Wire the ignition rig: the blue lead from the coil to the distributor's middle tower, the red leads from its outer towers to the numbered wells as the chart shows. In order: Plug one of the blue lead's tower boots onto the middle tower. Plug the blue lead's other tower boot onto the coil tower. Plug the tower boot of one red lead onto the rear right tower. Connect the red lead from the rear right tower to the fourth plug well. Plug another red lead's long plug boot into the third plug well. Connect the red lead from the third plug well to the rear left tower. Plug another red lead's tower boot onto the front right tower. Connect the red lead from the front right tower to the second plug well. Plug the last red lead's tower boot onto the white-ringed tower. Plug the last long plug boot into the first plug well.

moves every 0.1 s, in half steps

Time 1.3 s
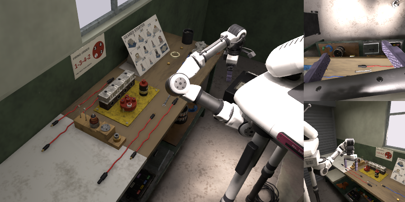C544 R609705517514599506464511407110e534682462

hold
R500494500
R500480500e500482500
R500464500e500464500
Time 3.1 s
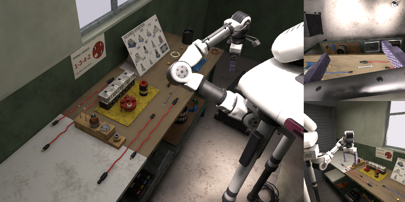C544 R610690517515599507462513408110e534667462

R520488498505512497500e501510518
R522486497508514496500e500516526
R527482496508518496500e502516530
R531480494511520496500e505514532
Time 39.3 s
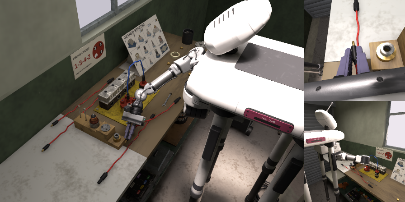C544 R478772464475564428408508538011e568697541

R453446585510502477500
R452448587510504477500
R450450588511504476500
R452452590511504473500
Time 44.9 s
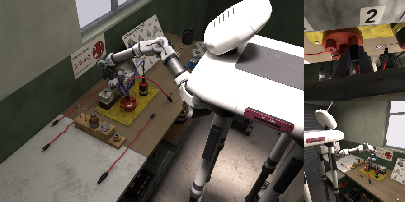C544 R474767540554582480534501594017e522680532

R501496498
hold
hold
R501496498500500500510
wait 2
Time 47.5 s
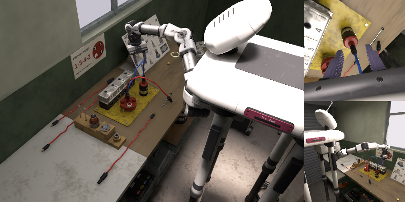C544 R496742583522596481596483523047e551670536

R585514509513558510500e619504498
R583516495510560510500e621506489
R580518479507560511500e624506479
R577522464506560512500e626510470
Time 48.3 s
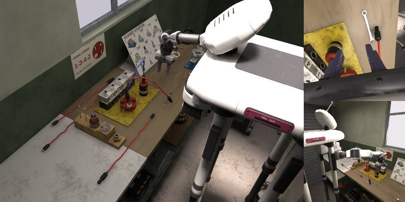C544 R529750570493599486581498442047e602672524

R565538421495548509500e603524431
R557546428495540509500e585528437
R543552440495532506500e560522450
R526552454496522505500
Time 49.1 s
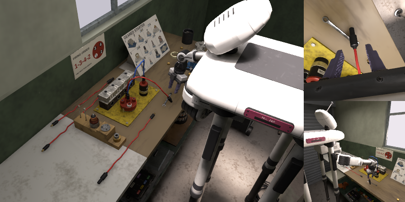C544 R542767552481597487557500418047e622679509

hold
hold
R497514500496496499492
R494530501493492499500
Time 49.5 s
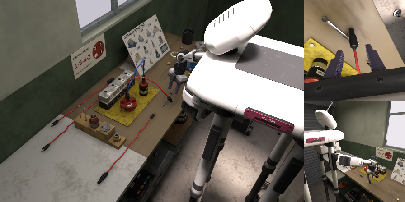C544 R541769552481597485559498419047e622679510

R490544500493492499500
R488548496494494501500
R491548493
R492542491
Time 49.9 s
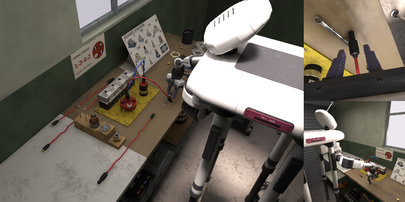C544 R540777551482596481561496421039e619686515

R493534492
R494526495
R497514498
hold
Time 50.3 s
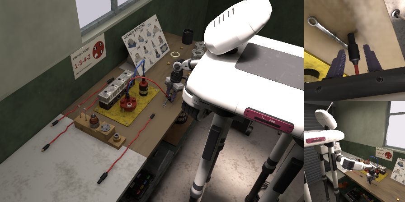C544 R538783550482596481561496421039e618689516

hold
R502500501500500500462
hold
R500500500
hold
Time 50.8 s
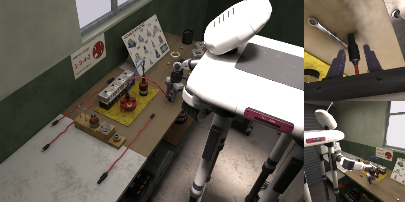C544 R538783550482596481561496421039e618689516

hold
hold
hold
hold
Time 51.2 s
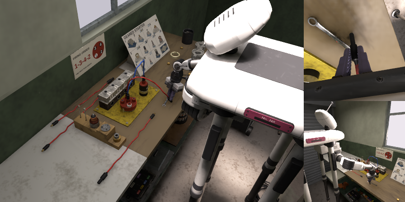C544 R538783550482596481561496421014e618688516

hold
hold
R503476502
R505450507
R500424510
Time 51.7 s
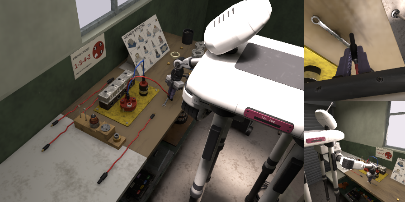C544 R539780550482596481561496421013e619686515

R492408507500498500500e499456489
R483398505503492500500e496452489
R475396503506484499500e487450494
R467396500507478498500e479452501
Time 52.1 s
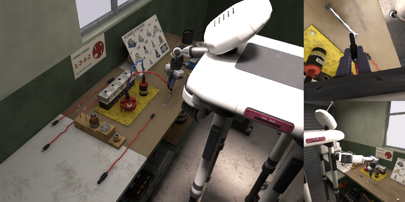C544 R537760552483597482564497423013e618675513

R461398497508474496500e483480509
R456400498508472496500e478484515
R451404497508470496500e469490524
R447412496509468495500e461492530
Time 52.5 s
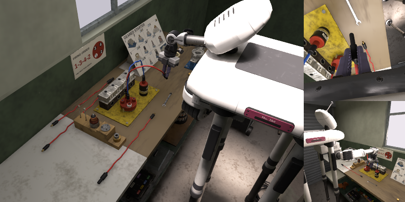C544 R529739551488598485578500437014e613671515

R445422495511464493500e454490532
R444432496509464492500e449500539
R446440498508464493500e443502539
R446452498508464493500
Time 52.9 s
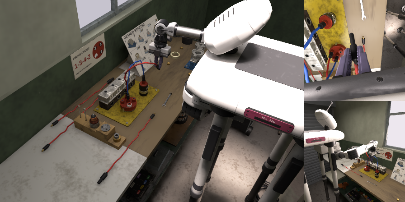C544 R516721550497600491592499462014e602670523

R447458499508462493500
R449466500506462492500
R452470503505462491500
R453476504506464489500
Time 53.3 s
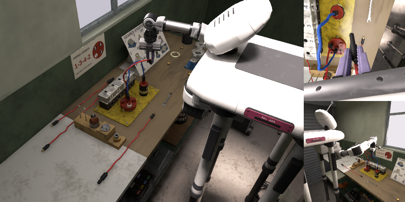C544 R507714550504600495599496485014e589666528

R454480507506464489500
R457484509505464491500
R459484513503462490500
R460488515502462488500
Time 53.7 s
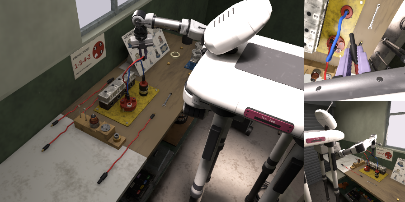C544 R496710552513599501598487514014e577663531

R462490516502462488500
R465494518502464488500
R465494521502464488500
R467496522500464487500
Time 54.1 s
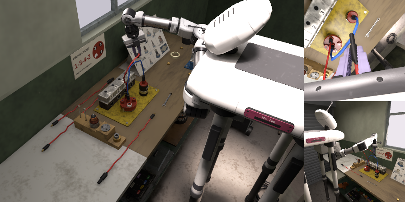C544 R489708556520598506589479540014e565663533

R469498524500464487500e449492500
R470500525498464486500
R473502527498464486500
R475506529497464485500
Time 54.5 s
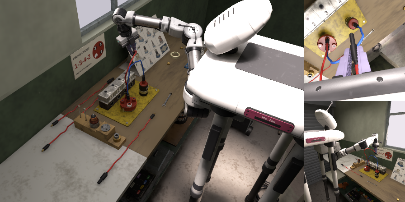C544 R482708561528595511573472562014e554663533

R476508530497464485500
R478510528497464485500
R479512529495464483500
R481514531495464483500
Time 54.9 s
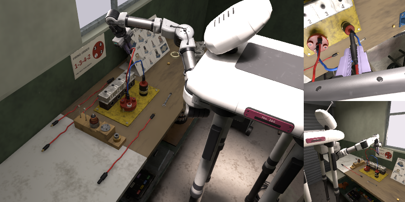C544 R478710566534593515555467577014e544665533

R481516531494466482500
R484518530494466482500
R485520532494466482500
R487524533492466481500
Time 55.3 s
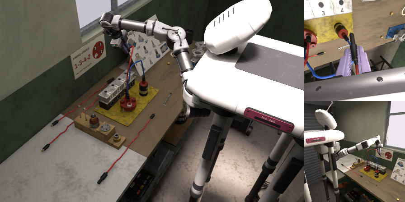C544 R474714573542588521526466590014e536668533

R486526530491468480500
R488528528489468481500
R489530530489468481500
R492532529491468480500
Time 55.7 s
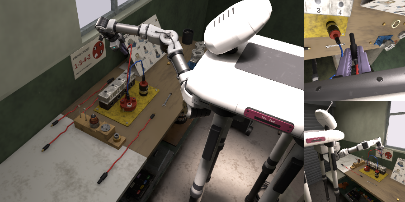C544 R472719579548584525503471596014e527672532

R493534528491468480500
R493536525489470478500
R494538523486470479500
R495542519486470479500
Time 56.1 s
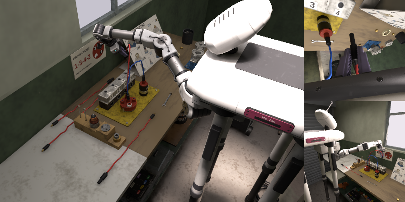C544 R470728585555578530475482595014e521677531

R496544518486470479500
R497548513487472477500
R498552509488476480500
R499558504491482485500
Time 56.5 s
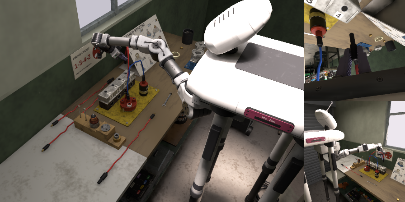C544 R469738588560572534454496589014e516684530

R500562503495488491500
R499556502
R497546500
R500526500
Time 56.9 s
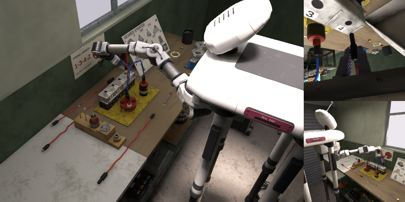C544 R469748588561571536450500586014e514690530

hold
hold
hold
R500508497497500500500
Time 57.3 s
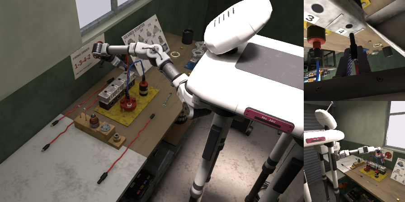C544 R469750588561571536450500586014e514691530

R500518497496500502500
R500522497
R498520499499500502500
R498518499
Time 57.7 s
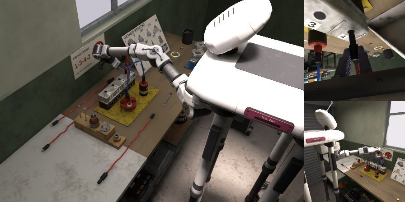C544 R469754588560572534450501586017e514692530

R500518500
R501518498499500502500
R503524500
R503522500502500501500
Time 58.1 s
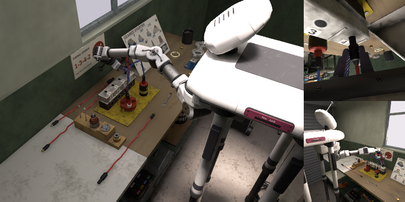C544 R469758588560573534450501586020e514694531

R503520500
R503524500500500497500
R502524501499500494500
R502528501495500496500
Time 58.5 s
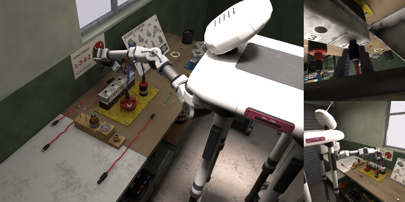C544 R469760588561571536450500586020e513696530

R503532502493500499500
R506536502493500505500
R507538501497500508500
R507526501501500506500
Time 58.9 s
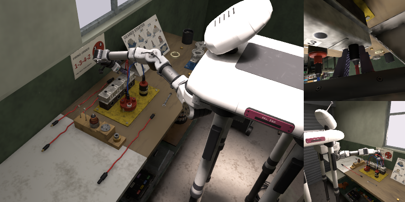C544 R469762588560572534449501586020e513697530

R506524499503502502500
R504524501501502498500
R504524501498502496500
R504524501494502498500
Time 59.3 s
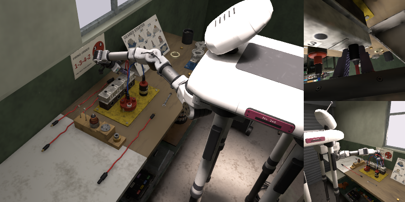C544 R469762588560571536449499586020e512697530

R506522502493502499500
R504512501494500501500
R503502500498500503500
R503498500
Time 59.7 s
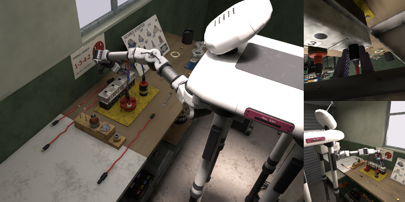C544 R469762588561572535450501586020e513697530

R503496500
hold
hold
R503496500498500499510
hold
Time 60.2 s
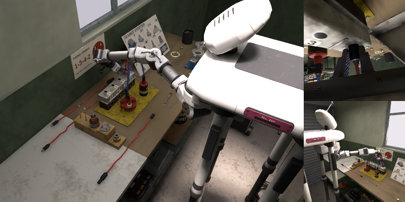C544 R469762588560572534449501586020e513696530

hold
hold
hold
hold
R492492497
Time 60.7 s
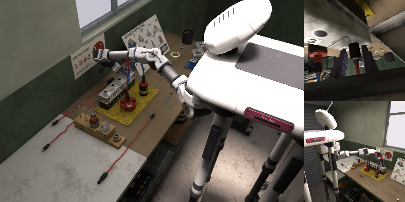C544 R469762588560572534450501586030e513696530

R479476488
R464460474
R455450460
R459454439495500503508
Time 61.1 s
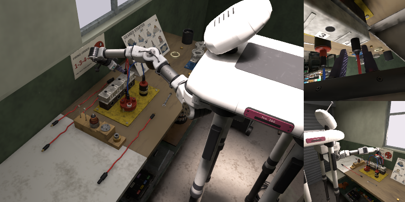C544 R463754583560572534450501586030e509693528

R466470414484498510500e507458501
R478486396476498514500e525442504
R487498385472498516500e535450510
R492504381471498518500e543468516
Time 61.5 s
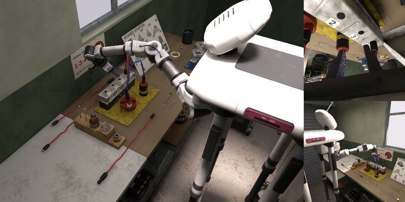C544 R458750566554580526448507585038e513683528

R495508381471496518500
R495508381471496518500
R495508381472496519500
R495508381472496519500
